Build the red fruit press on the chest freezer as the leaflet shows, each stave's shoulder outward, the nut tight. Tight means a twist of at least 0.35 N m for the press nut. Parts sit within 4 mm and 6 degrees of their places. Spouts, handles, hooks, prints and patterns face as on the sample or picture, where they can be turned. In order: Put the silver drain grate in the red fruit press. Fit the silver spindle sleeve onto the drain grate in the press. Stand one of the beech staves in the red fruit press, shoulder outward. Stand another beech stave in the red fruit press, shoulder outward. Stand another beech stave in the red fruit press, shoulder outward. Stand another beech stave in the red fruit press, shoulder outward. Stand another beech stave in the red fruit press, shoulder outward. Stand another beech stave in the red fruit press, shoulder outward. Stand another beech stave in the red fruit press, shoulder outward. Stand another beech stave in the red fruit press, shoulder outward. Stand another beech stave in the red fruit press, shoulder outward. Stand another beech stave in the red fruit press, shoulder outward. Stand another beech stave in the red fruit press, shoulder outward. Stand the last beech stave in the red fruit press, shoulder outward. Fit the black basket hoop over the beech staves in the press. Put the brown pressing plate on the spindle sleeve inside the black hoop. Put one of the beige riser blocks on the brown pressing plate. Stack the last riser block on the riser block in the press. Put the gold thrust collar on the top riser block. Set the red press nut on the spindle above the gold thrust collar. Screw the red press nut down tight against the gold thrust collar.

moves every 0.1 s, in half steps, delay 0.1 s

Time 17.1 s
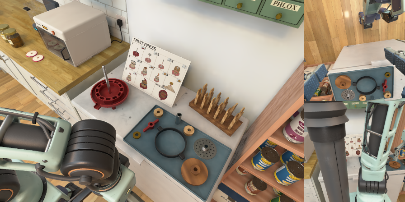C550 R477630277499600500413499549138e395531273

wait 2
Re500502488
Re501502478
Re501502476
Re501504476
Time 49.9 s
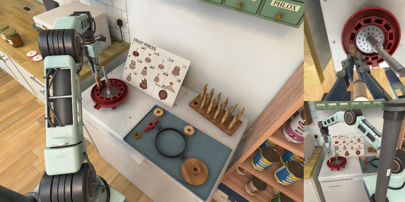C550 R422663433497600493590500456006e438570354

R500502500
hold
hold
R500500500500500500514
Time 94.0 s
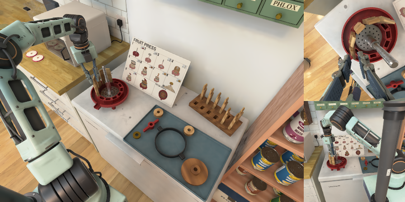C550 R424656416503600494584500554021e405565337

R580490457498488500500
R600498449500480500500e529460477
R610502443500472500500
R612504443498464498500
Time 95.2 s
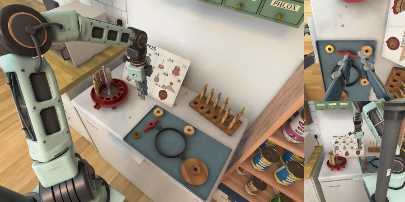C550 R491655389507600497532501595021e436547331

R625504489500460498500
R626506491500460498500
R624506491500460498500
R622506492500462498500
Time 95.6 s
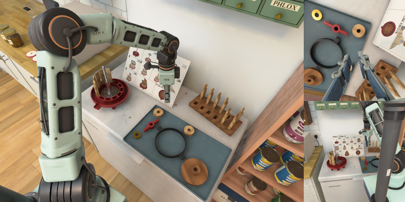C550 R519657386508600499502501600021e452550336

R624506491500462498500
R624506491502460498500
R624504491502460498500
R624504491502462498500e589546506
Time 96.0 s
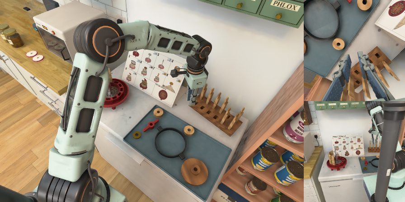C550 R546658384508600502473500596021e472557339

R624506493502462498500
R622508491501462496500
R610506490503464496500
R595504493502468498500
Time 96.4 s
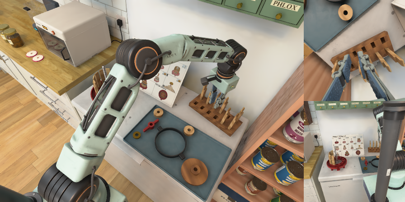C550 R574659382507600505446500584021e493569339

R566502495502480498500
R541502498500488498500
R518498502500494498500
R506500501
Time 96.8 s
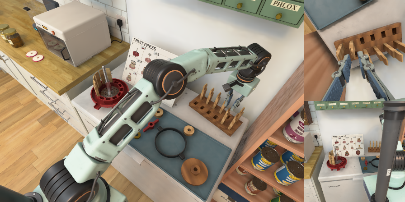C550 R589660380506600507432499574021e507581336

hold
hold
hold
hold
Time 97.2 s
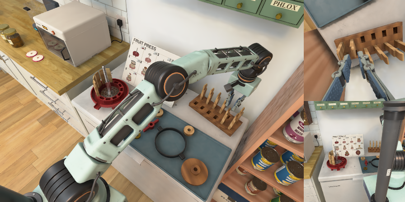C550 R590660380507600507432499573021e508581335

R500512500500498500500
R500526500
R502538500500498500500
R502538500
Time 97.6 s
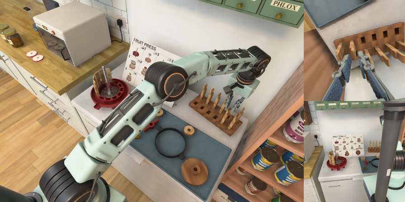C550 R590664380506600507431499573021e508582336

R500536500
R500530502
R498518502
hold
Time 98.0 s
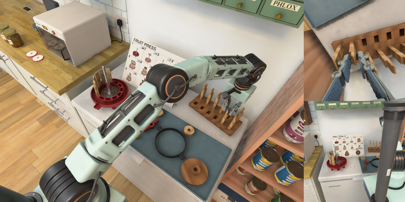C550 R590671380506600507431499572021e509584337

hold
R500498498500500500479
hold
hold
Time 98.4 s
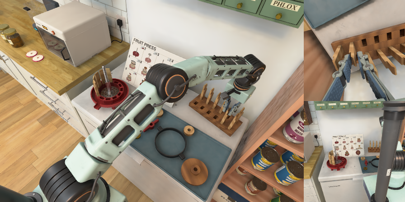C550 R590671380506600507431499572014e508584337

hold
hold
hold
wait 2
R500486502
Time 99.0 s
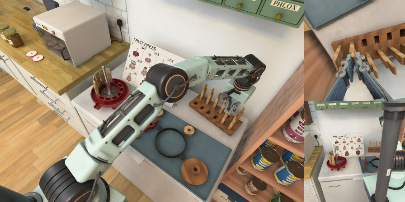C550 R590671380506600507431499572006e509584337

R500470502
R496462501
R484464501
R456470507500502500500
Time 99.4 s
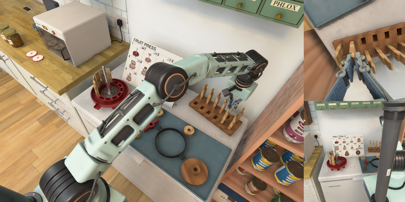C550 R590666380507600507431499572006e508582336

R425474515500506500500
R396482519500514500500e410430518
R379486520498520500500
R377490522498524502500
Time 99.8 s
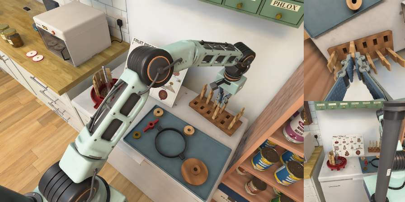C550 R575660383507599508435499576006e494569338

R375492521498528502500
R376494519500530502500
R375492521500530502500
R375492523500528502500
